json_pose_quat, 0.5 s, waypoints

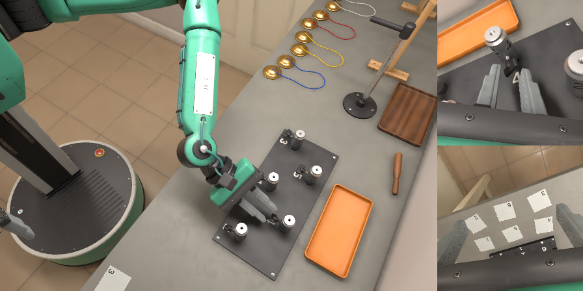R 551 -76 240, 0 0 -100, 0 100 0, 110. L 769 329 47, 83 18 -52, -12 -86 -50, 24. Camera 845 105 694, -36 36 -86, 72 70 -1
{"right": {"position": [0.551, -0.076, 0.240], "rotation": [0.001, 0.000, -1.000, 0.001], "gripper": 0.110}, "left": {"position": [0.769, 0.329, 0.047], "rotation": [0.200, -0.854, 0.177, -0.446], "gripper": 0.024}}

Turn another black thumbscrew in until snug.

{"left": {"position": [0.768, 0.329, 0.048], "rotation": [-0.054, -0.827, -0.279, -0.485]}}
